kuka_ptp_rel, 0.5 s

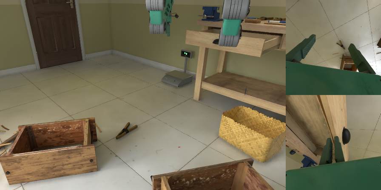R joints -21 -40 54 110 33 -113 -30, 407 -100 853, 51 11 -86, -86 8 -50, 8. L joints 25 -52 65 105 120 152 -136, 286 357 809, 8 -2 -100, -75 -66 -5, 104. Torso joints 173. Base. Camera -1169 -617 1067, 69 59 -43, 65 -76 0

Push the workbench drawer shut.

R: PTP_REL {A1 -14.44, A2 -10.53, A3 -16.96, A4 13.51, A5 -37.20, A6 26.62, A7 1.18}
R: GRIP(0.0)
L: PTP_REL {A1 0.05, A2 0.09, A3 0.09, A4 -0.14, A5 -0.03, A6 0.02, A7 -0.07}
